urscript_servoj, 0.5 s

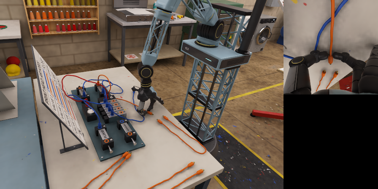R joints -15 51 -5 116 36 20 134, 598 143 5, -9 12 -99, -92 -39 3, 11, tips 0 -19 158, 30 124 157, 0 15 160, -30 124 157. Torso joints 639. Base. Camera 1156 931 746, -46 -71 -54, -87 49 8
servoj([-0.2656, 0.8897, -0.0835, 2.0224, 0.6339, 0.3464, 2.3439])
rq_move(237)
set_thumb([0.000, -0.019, 0.158])
set_index([0.030, 0.124, 0.157])
set_middle([0.000, 0.015, 0.160])
set_ring([-0.030, 0.124, 0.157])
set_torso([0.639])
set_base([0.000, 0.000, 0.0000])

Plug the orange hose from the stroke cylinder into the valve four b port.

servoj([-0.2664, 0.8908, -0.0844, 2.0217, 0.6332, 0.3482, 2.3449])
rq_move(254)
set_thumb([0.000, -0.013, 0.158])
set_middle([0.000, 0.007, 0.159])
set_ring([-0.030, 0.125, 0.156])
set_base([0.000, 0.000, 0.0002])
